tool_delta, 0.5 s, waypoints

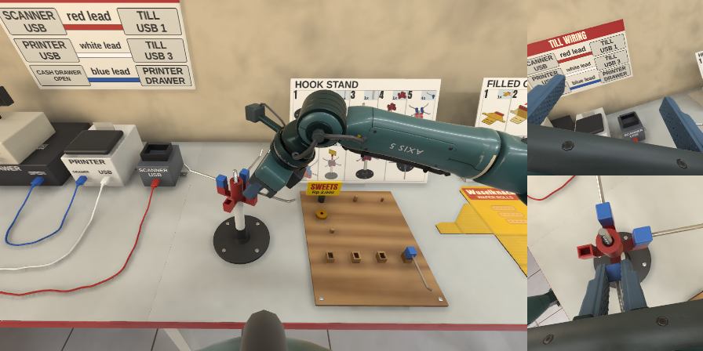R -22 352 353, -49 85 21, 39 0 92, 15. L -362 94 275, 18 7 98, 88 44 -19, 110. Base. Head 0 42. Camera 541, 0 67 74, 100 0 0

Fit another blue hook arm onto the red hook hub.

R503516505528499456486 L499500500 B500500500 E501500
